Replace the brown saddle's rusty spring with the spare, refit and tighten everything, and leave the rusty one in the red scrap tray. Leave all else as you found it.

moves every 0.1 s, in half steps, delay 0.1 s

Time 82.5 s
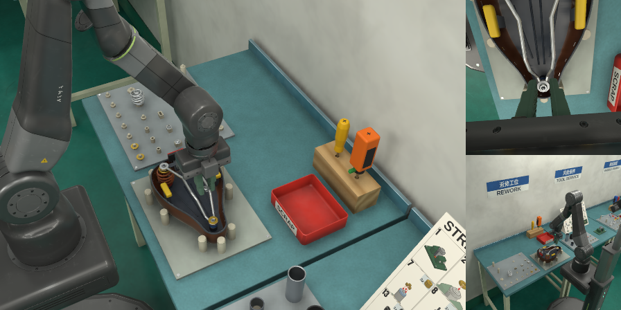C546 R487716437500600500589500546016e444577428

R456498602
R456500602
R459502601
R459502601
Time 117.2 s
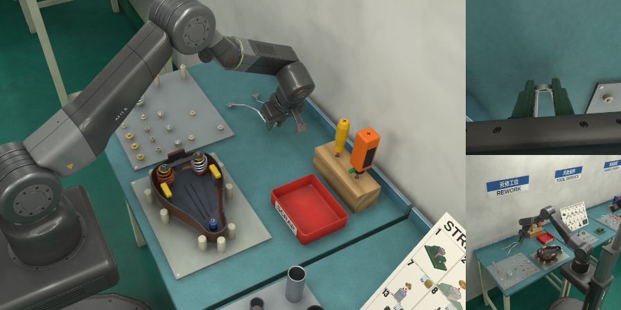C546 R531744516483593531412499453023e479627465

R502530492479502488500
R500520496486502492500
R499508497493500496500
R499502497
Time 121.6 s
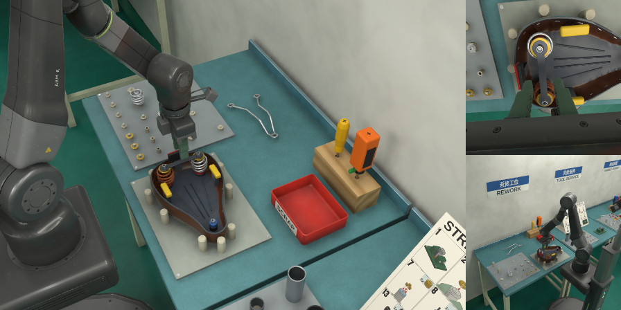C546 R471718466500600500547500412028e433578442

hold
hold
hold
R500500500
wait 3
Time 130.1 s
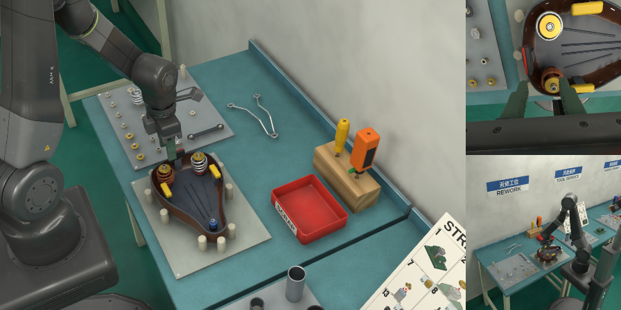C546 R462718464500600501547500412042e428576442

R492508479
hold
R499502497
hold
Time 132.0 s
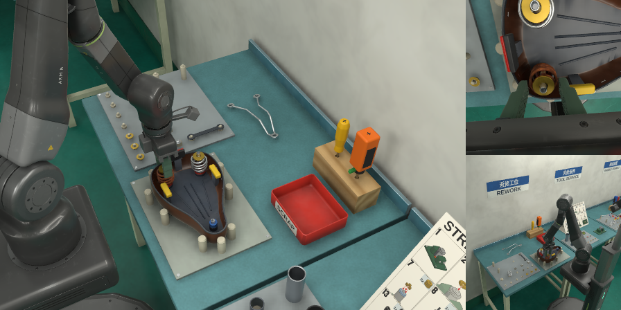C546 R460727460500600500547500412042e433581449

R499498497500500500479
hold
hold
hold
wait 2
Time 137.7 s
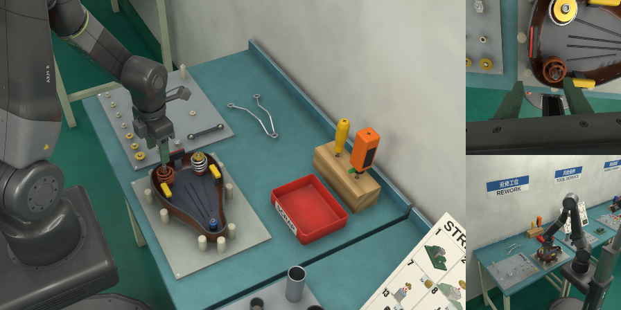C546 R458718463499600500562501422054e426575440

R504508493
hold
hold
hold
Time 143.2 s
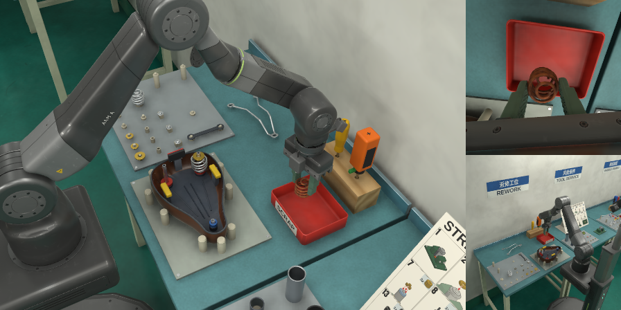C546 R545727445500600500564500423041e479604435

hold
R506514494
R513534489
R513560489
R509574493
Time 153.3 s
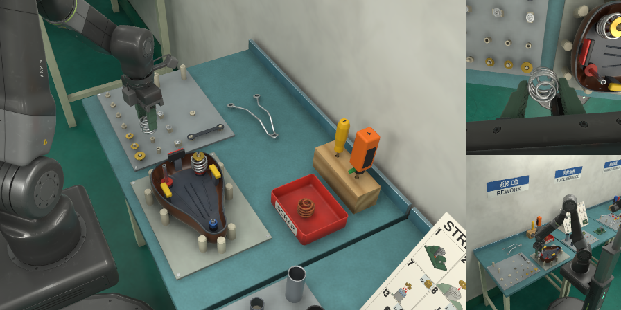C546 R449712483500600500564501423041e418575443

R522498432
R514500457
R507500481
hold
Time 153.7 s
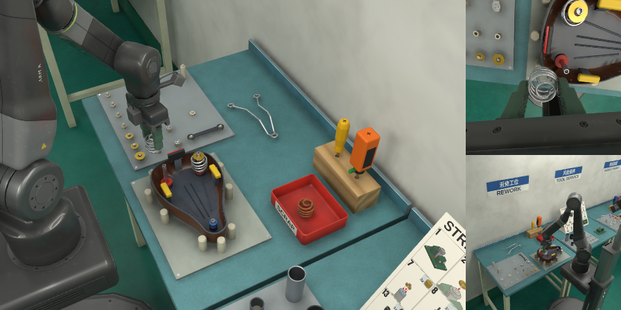C546 R454712468500600500564500423041e420573436

R499498497
hold
R502500497
R511502486
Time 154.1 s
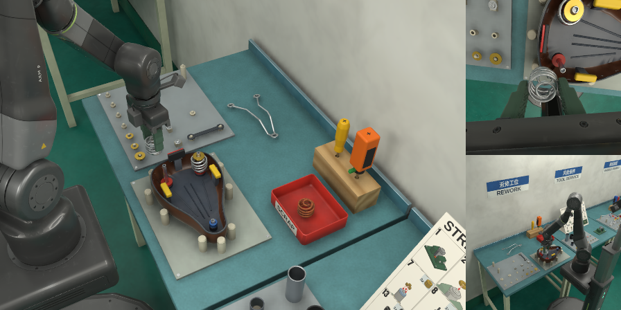C546 R455711467500600500564500423041e420573436

R522506474
R527516467
R523524469
R515524483
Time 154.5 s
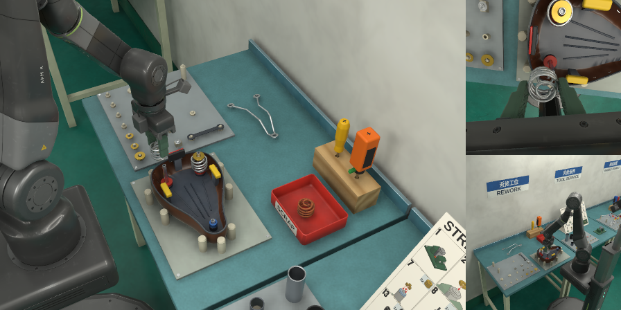C546 R458713462500600500564500423041e424573436

R504524493
R499532497
R498544499
R498552499
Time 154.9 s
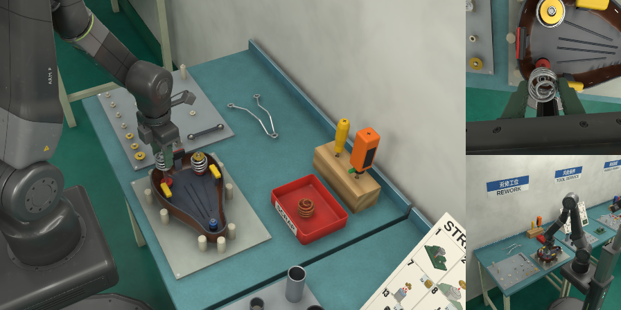C546 R460720460500600500564500423041e428576441

R500560500
R500542500
R501524498
R499510497
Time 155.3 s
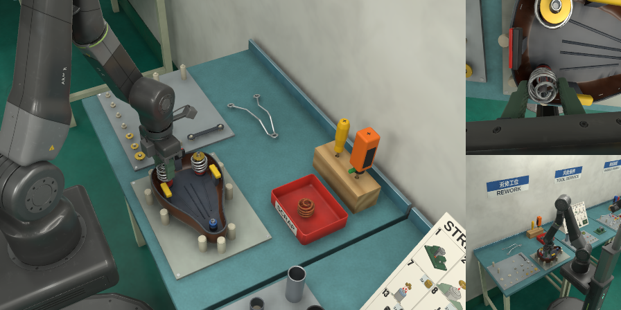C546 R460730460500600500564500423040e435583452

hold
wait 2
R499498497500500500514
hold
hold
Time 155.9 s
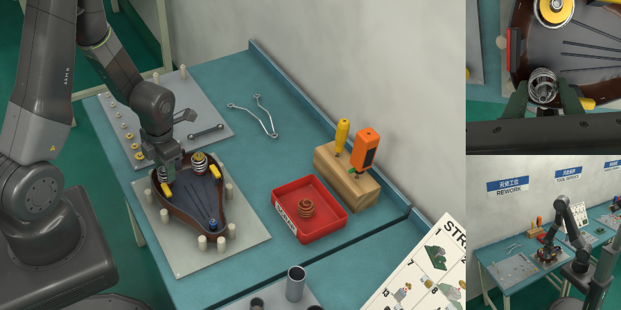C546 R460732460500600500564500423040e436584453

hold
R500500500
hold
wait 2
R498482499
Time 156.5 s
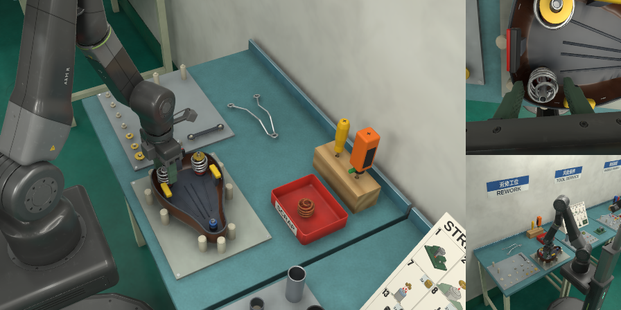C546 R460732460500600500564500423054e436584453

R497464501500502500500
R489444510500504500500
R479434527500506500488
R461448551500510500500
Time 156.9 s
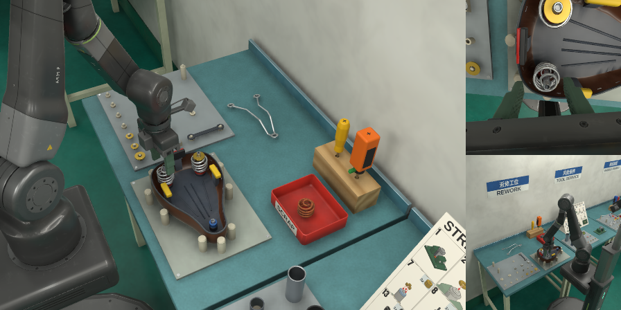C546 R459723462500600500562500422054e431579447

R444476571500514500500
R438498582500516500500
R441510581502516501500
R445532574502514501500
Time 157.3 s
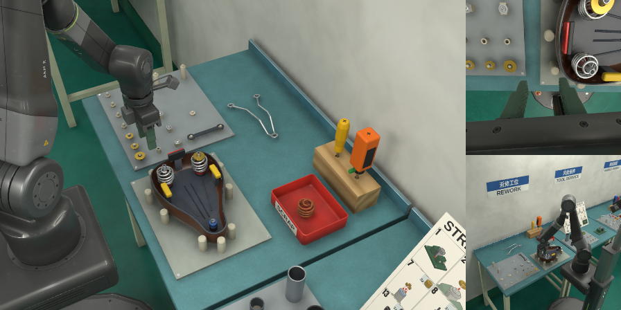C546 R447718478501600500554499416042e420577446

R451554564502512501500
R466572545500510500500
R480580526
R492566509502502501500
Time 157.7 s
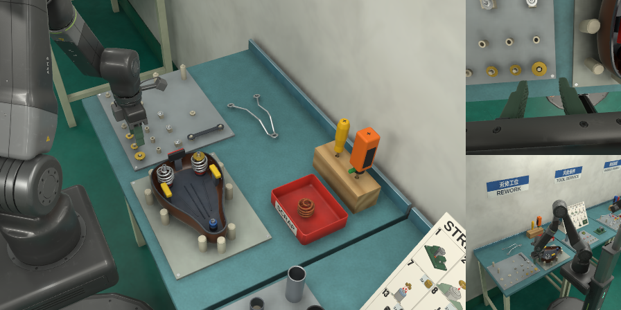C546 R438731490501600499547499412042e416584462

R497542501
R501518498
hold
hold
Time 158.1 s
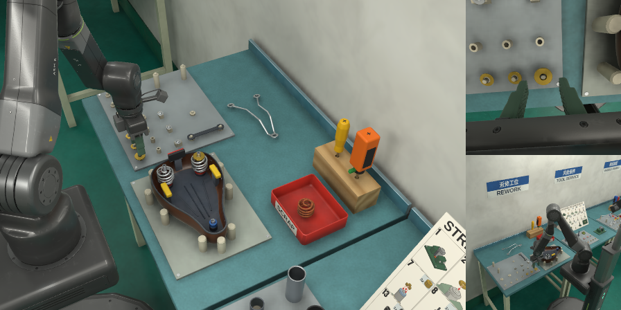C546 R438739491500600500546500411042e417592472

hold
R499518497
R499536497
R499538497
R499530497
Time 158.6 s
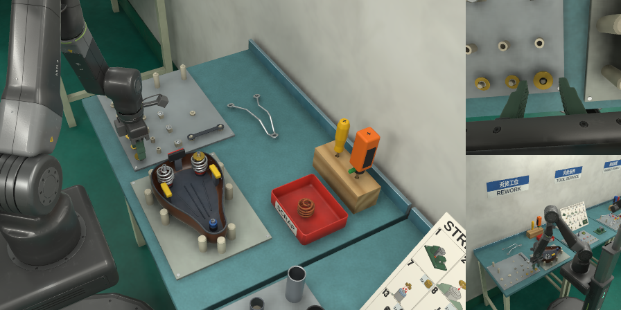C546 R438744491500600500546500411042e418595476

R499516497
hold
R500500500
R500500500500500500479
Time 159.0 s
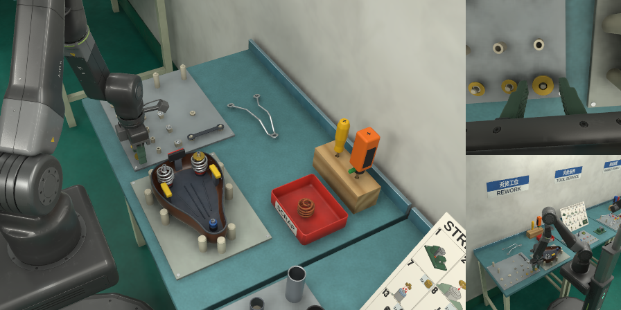C546 R437747491500600500546500411042e418599479

hold
R499498497
hold
hold
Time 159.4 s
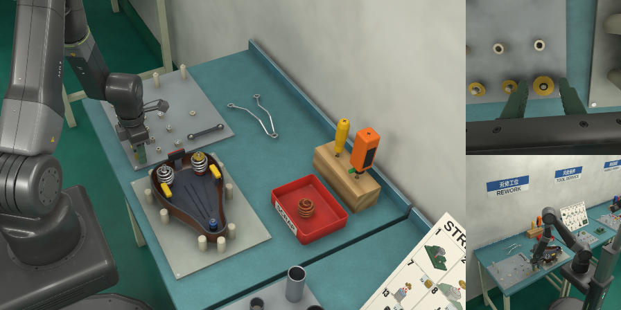C546 R437747491500600500546500411032e418599479

hold
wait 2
R501488498
R501474498
R500456496
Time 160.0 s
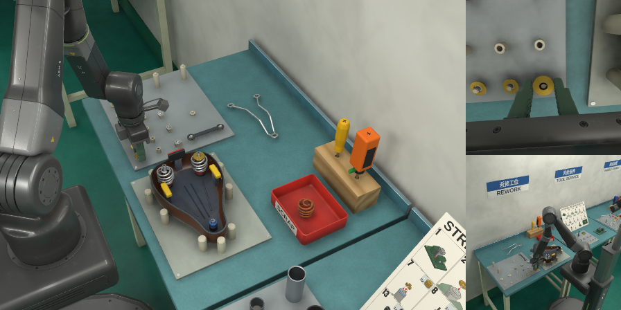C546 R438746491500600500546500411029e418598479

R501438494
R507416488
R516402477
R529404459
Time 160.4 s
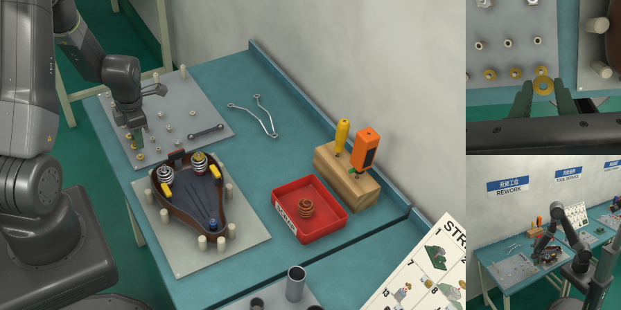C546 R439731490500600500546500411029e417588467

R542418444
R555440430
R563460421
R565480418
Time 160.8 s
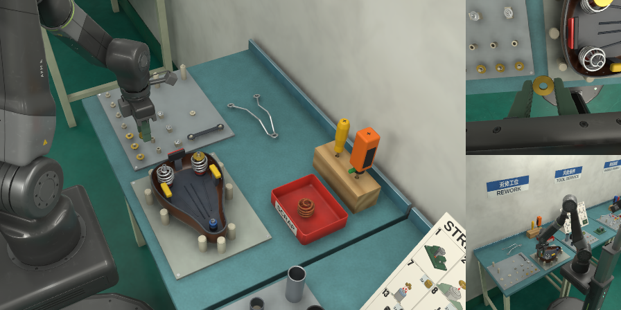C546 R449715477500600500546500411029e418576445

R560494422
R547500440
R531500460
R515500479
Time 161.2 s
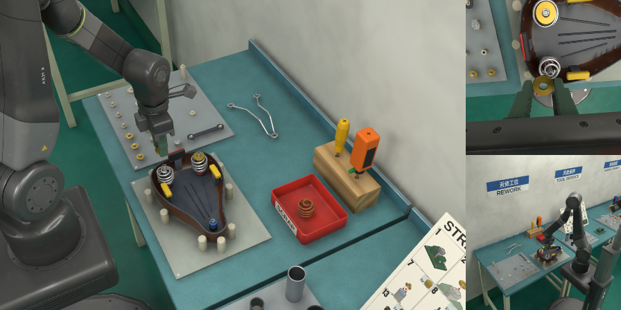C546 R460713462500600500546500411029e424573436

hold
R500500500
hold
hold
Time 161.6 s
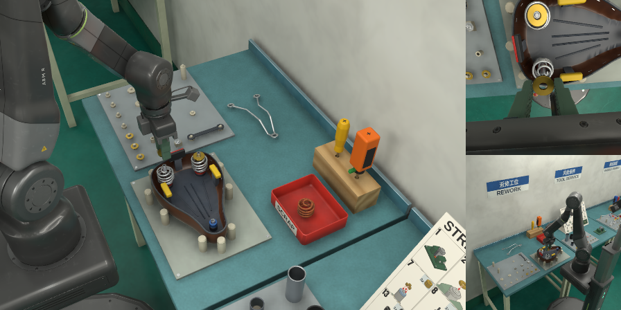C546 R461713461500600500546500411029e425573435

hold
R500500500
hold
R500500500
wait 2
R497518498
R495536497
R495546497
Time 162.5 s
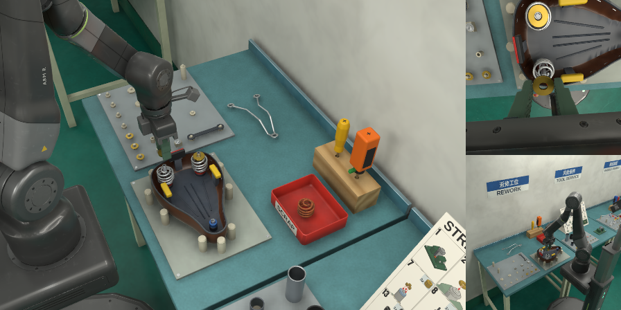C546 R461715461500600500546500411029e425574437

R496544495
R498534496
R498524499
R498518499
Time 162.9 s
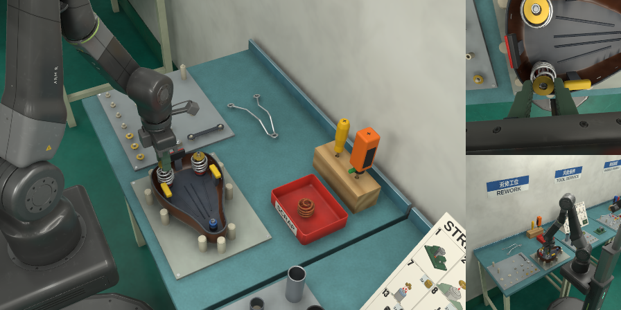C546 R460724460500600500546500411029e431579445

R499516497
R501510498
hold
hold
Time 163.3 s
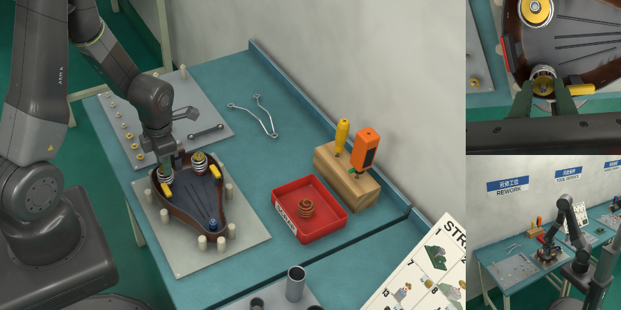C546 R460727460500600500546500411029e433581449

R498500499500500500513
hold
hold
hold
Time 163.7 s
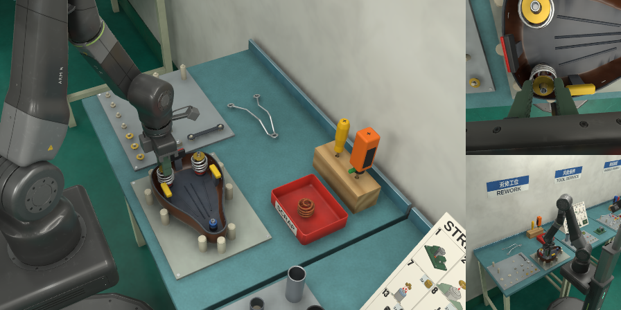C546 R460727461500600500546500411032e433581449

hold
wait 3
R501484498
R502468501
R506456517
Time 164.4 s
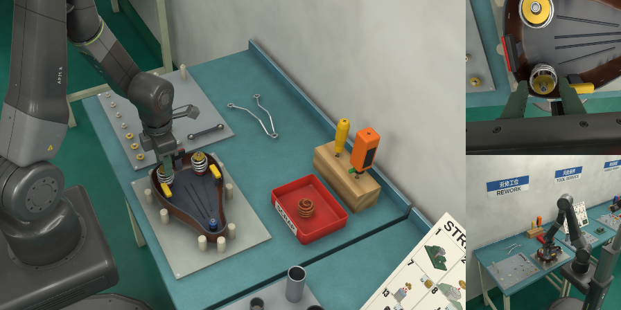C546 R461725461500600500546500411042e432580448

R514456539500500500486
R525472564
R535490583
R538498592
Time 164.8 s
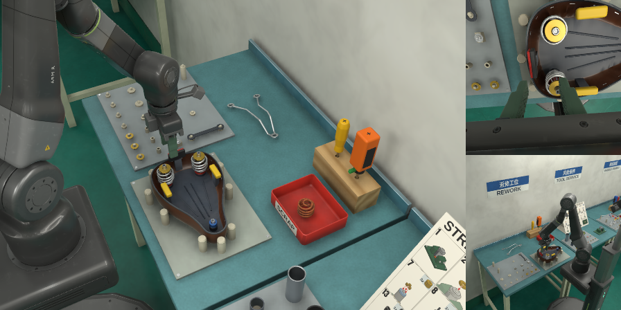C546 R465718471500600500546500411042e429577444

R538500592
R538500592
R538500592
R537504591
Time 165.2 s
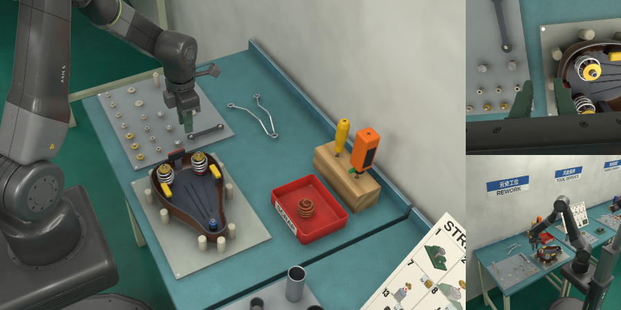C546 R473718492500600499546499411028e433583454

R536512589
R533532582
R528554570
R518570548
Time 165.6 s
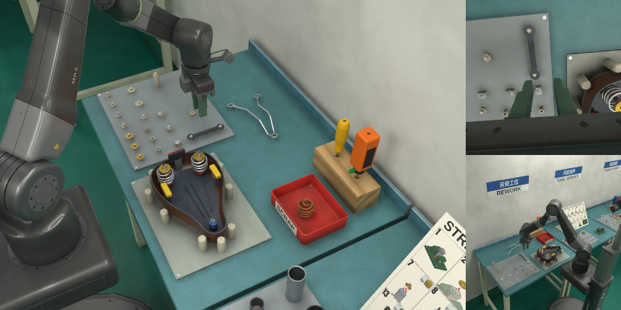C546 R481723511500600499546499411028e438593466

R510574527
R504560509
R502540501
R499518497
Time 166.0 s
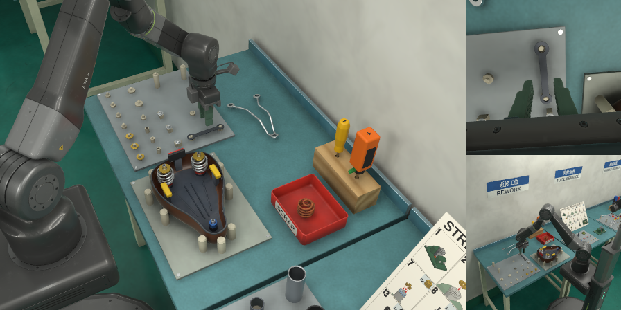C546 R483738516500600499546499411028e443605476

hold
hold
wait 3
R500496496
hold
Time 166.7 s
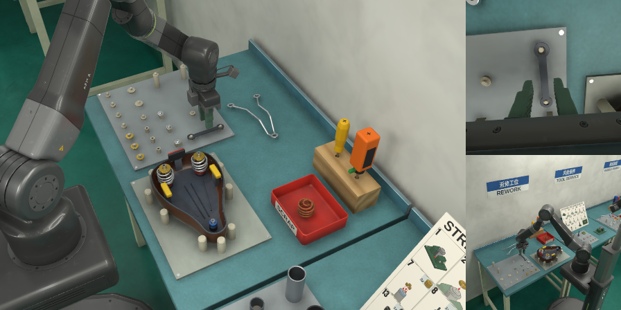C546 R483739516500600500546500411028e443606477

hold
hold
R498508499
R501520498
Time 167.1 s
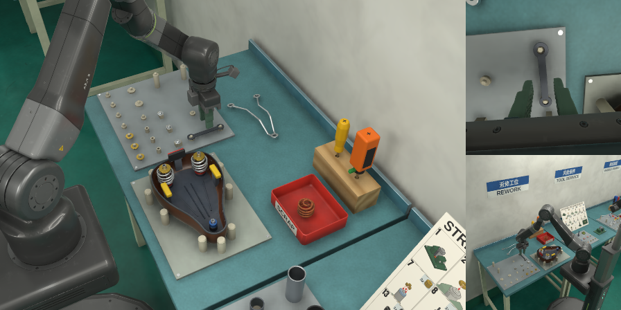C546 R483739516500600500546500411028e443606477

R503532499
R503536499
R501530498
R501518498
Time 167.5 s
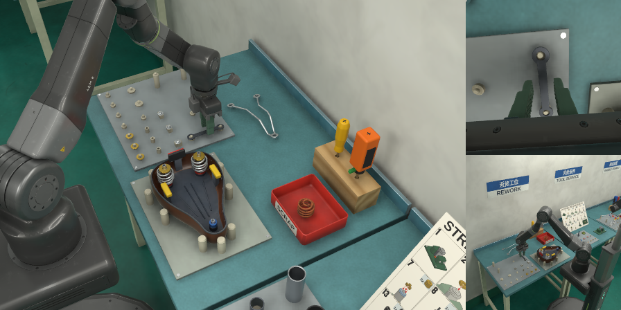C546 R484746516500600500546500411028e445610480

R499508497
hold
hold
R499498497500502500472
hold
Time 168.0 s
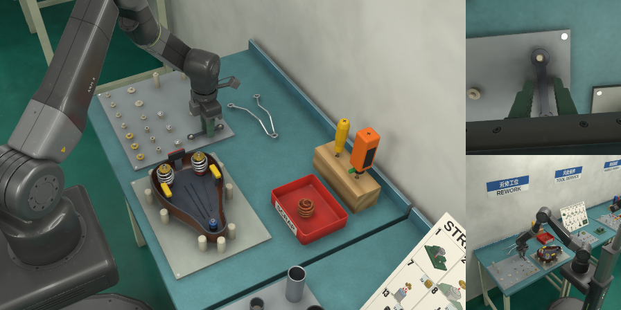C546 R484748516500600500546500411028e446612481

hold
hold
hold
hold
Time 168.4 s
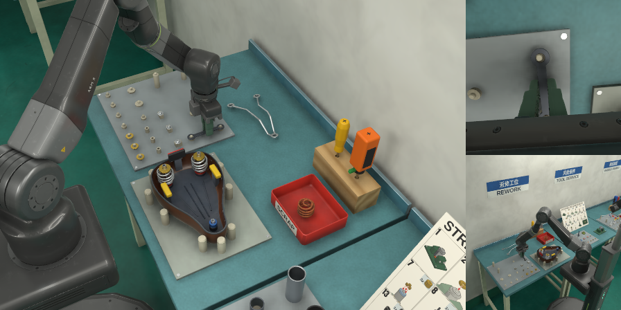C546 R484748516500600499545499411011e446612481

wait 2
R499488497
R499476497
R499462497
R499450497
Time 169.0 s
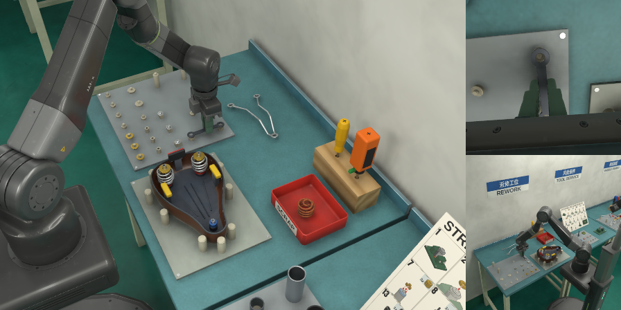C546 R484745516500600500545500411011e445611480

R496430491
R491416481
R483412467
R476418451
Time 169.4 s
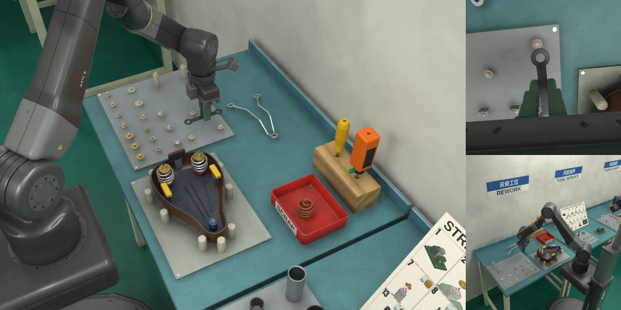C546 R483729514500600500545500411011e442601473

R467436434
R461454421
R456474414
R455488411
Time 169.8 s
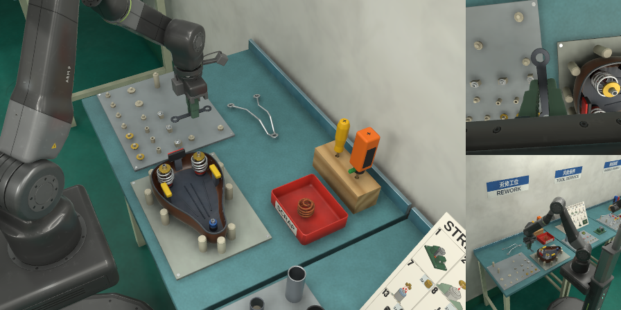C546 R475717499500600500545500411011e435587460

R458494415
R461496424
R470498441500498500500
R481500461
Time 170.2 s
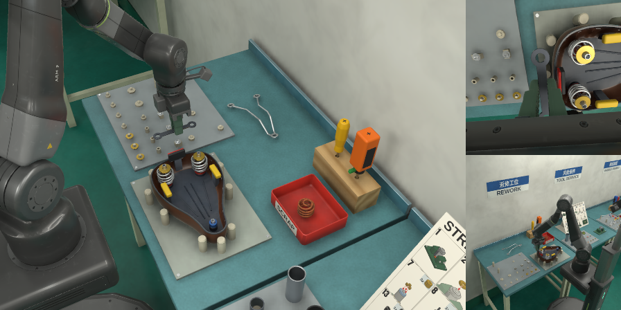C546 R466716481500600500546500411011e429579448

R491500481
hold
hold
hold
hold
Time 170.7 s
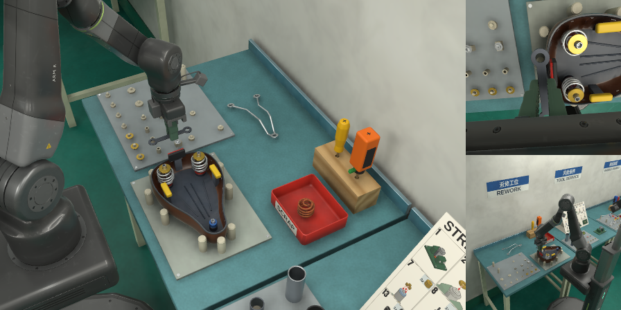C546 R465716479500600500546500411011e428579447

R508502486
R517504471
R527508451
R532514442500502500500
R526526455
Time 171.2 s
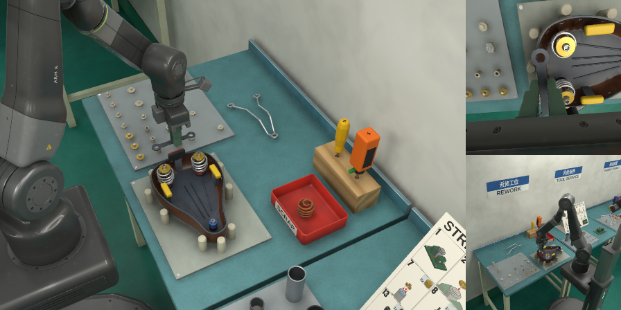C546 R468717473500600500546500411011e431579445

R515534474
R506530490
R500522496
R498516499
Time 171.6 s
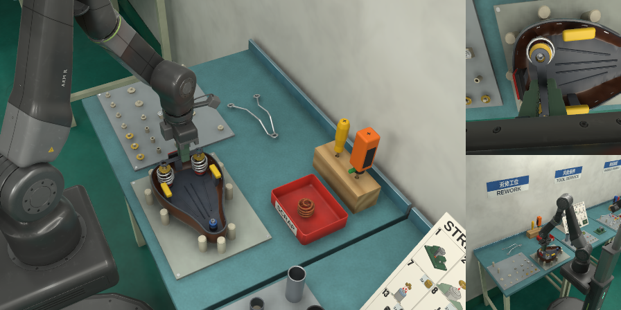C546 R472724467500600500545500411011e437582447

R498514499
R498508499
hold
hold
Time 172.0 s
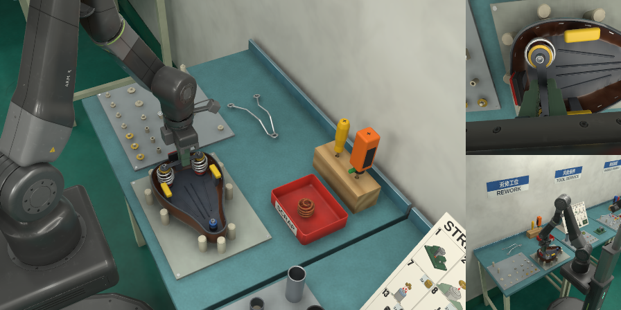C546 R472727467500600500546500411011e439583450

R499500497500500500515
hold
R498498499
hold
hold
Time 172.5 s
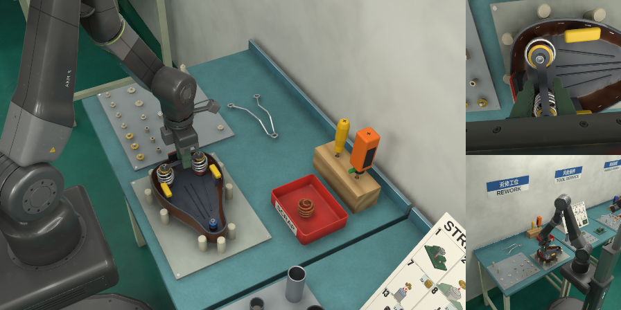C546 R472727467500600500546500411026e439583450

hold
R501484498
R502468501500498500500
R509456512500490500500
R520456528501478503540
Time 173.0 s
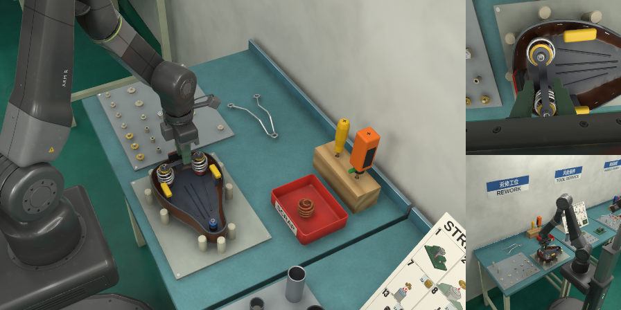C546 R472723467500600500547500412026e437582448

R539472548497464505500
R554490566494452506500
R559500577494446506500
R561500578494444506500
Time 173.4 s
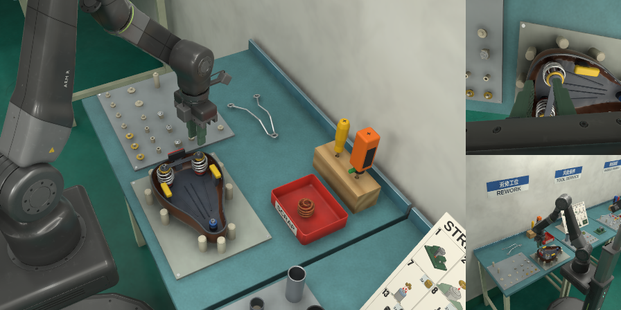C546 R482718479497600496571500429034e438583449

R560500575494444506500
R560500575494444503500
R562498576495444501500
R562498576493444500500
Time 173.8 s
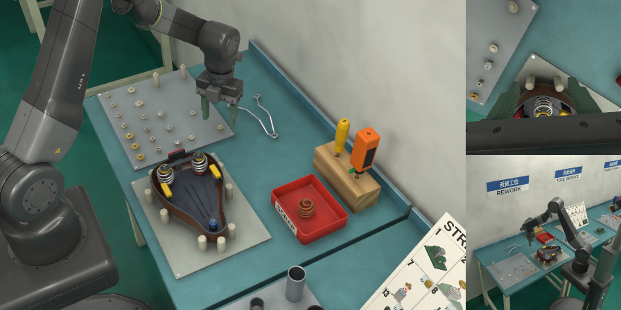C546 R495718496496599490594500465066e446592460

R562498576493446500500
R564498577493446500500
R565498575493444500500
R563500574494444499500
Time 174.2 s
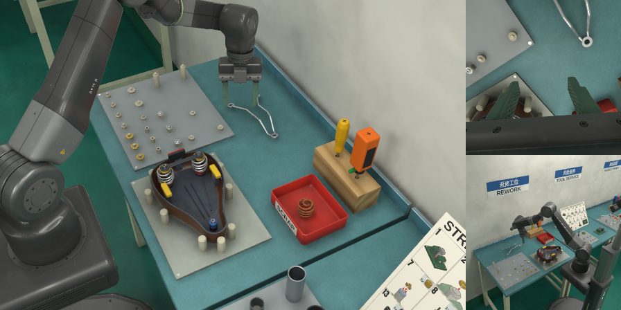C546 R509718513501599483600500506066e452605471

R559500570495448497500
R553498564495454497500
R538500546495466497500
R524502526498480496500
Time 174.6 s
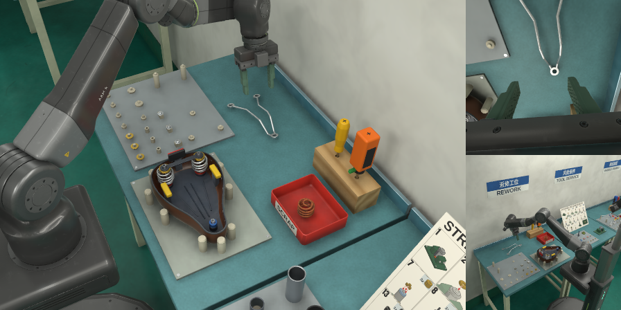C546 R522718529509597479590501544066e457622482

R511502509501490498500
hold
R499498497
hold
